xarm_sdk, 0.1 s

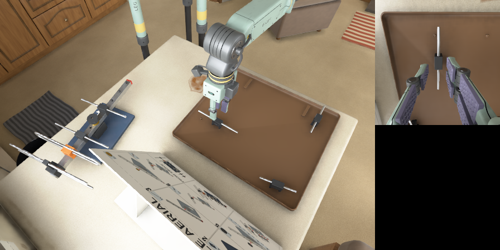R 651 23 88, 0 0 -100, -62 78 0, 32. Base. Camera 1043 -150 671, -53 10 -84, 26 97 -4
arm.set_servo_cartesian([651.4, 23.0, 88.0, -180.0, 0.1, -141.4])
arm.set_gripper_position(224)
base.move(0.0, 0.0, 0.0)

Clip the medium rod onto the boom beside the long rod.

arm.set_servo_cartesian([653.0, 26.9, 81.0, -180.1, 0.4, -141.3])
base.move(-0.1, 0.1, 0.0)
